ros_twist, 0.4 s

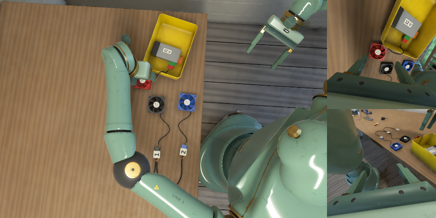R 314 -241 130, -4 85 -53, 99 9 8, 85. L 584 51 91, -19 -10 -98, -83 -52 21, 78. Camera 402 140 1041, 6 -6 -100, -77 -63 -1

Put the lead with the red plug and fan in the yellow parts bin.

right_twist: {linear: {x: 0.000, y: 0.000, z: 0.000}, angular: {x: 0.00, y: 0.00, z: 0.00}}
right_gripper: {position: 0.085}
left_twist: {linear: {x: 0.001, y: 0.005, z: -0.035}, angular: {x: 0.01, y: 0.01, z: -0.04}}
left_gripper: {position: 0.078}
